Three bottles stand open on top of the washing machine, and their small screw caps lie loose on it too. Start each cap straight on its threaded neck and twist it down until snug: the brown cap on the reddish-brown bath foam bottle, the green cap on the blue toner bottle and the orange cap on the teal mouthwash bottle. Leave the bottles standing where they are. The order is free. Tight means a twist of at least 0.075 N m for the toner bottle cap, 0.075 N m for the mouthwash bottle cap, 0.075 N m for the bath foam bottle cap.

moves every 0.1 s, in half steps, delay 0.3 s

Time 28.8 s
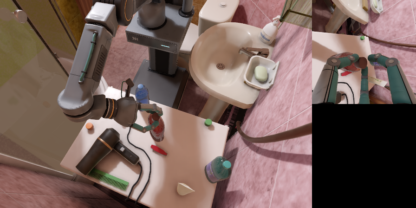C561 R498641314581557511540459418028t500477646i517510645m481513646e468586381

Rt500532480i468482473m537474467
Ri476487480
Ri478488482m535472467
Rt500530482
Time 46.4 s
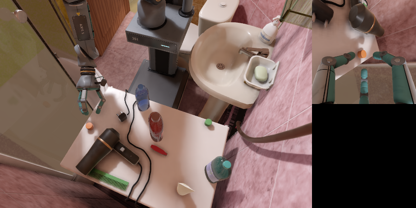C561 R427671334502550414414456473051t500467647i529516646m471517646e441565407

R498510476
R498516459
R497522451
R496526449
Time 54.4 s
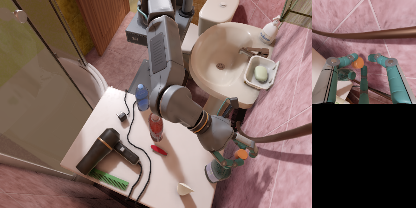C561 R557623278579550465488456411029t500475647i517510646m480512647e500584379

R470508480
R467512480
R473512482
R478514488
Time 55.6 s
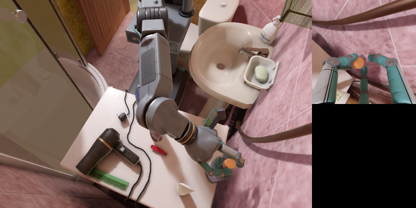C561 R549627273579550465488456411030t500475647i517510646m480512647e496598374

R499516501
hold
R500508500
hold
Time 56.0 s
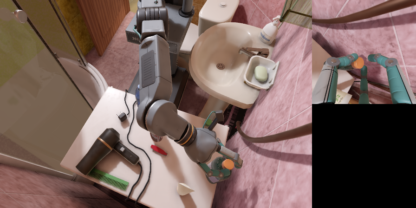C561 R549630273579550465488456411029t500475647i517510646m480512647e496598374

hold
hold
Rt500504499i497499499m503495499
Rt500515494i485491492m516488492
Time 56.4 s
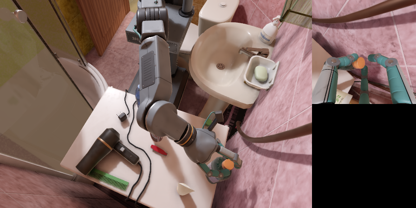C561 R549631273579550465488456411029t500475647i517510646m481512646e496598374

Rt500526486i472484479m529480479
Rt500533479i467481470m537475467
Rt500531481i478487480
R499504501t500529482i485491488m534471467
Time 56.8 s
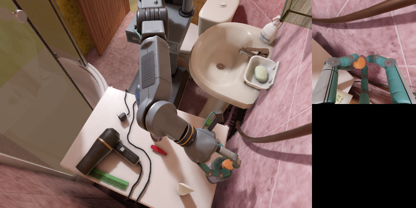C561 R549631273579550465488456411020t500477646i509505642m483513646e496598374

R499508501
R499512501m534470466
R500512500500502500500
R501514501500512500500
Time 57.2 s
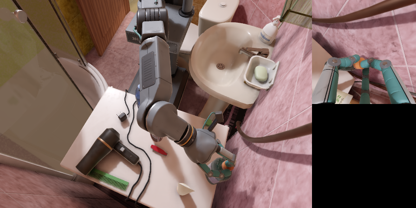C561 R549631273579550465488456411012t500480645i499500635m485514646e496598374

R501516501500524500500i485492488m533469466
R503516503501538501500
R502516504501550501500
R503516506501556501500
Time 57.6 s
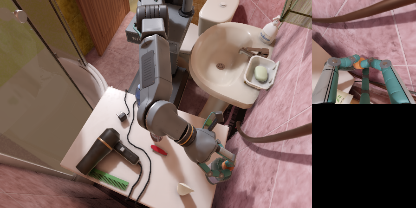C561 R549631273578549462485456411012t500480645i500500635m485514646e496596374

R502516507501560501500i485493489m532468466
R502516507501560501500
R502514507501560501500
R500514506503556503500t500530482i485494490m532467466
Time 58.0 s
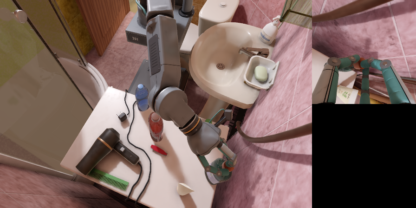C561 R549631272567549444463456418012t500480645i500500635m485514646e500578381

R500514506503550503500
R499514504501540501500t500530481m532466465
R499516504501532501500
R497516503503520503500
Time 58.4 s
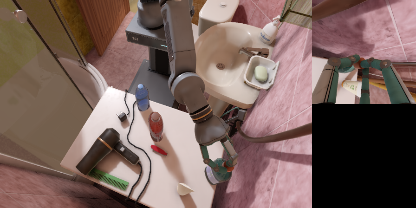C561 R549631272546549426439457434012t500480645i500500635m485514646e507568388

R497516503503512503500i485495490m532465464
hold
Ri486496491m531465464
hold
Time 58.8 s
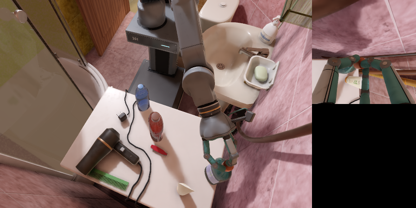C561 R549631273534549419429457444012t500480645i500500635m485514646e511565391

hold
R500512503t500524487i489497494m529471473
R500508506t500509496i496499498m510490494
R500506506t500499500i501500500m499500500
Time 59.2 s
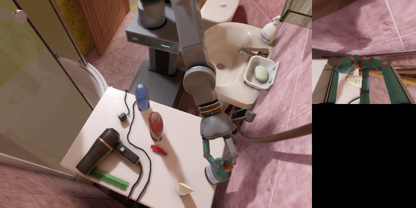C561 R549631273532549419428457445012t500480645i500500635m485514646e512564391

R500502503501498501500t500497500i503501501m497501500
R499500501501490501500t500495500i504502501m496501500
R497498500500480500500t500489501i520511508m490501500
R497496500500466500500t500489501i521512509m489500500
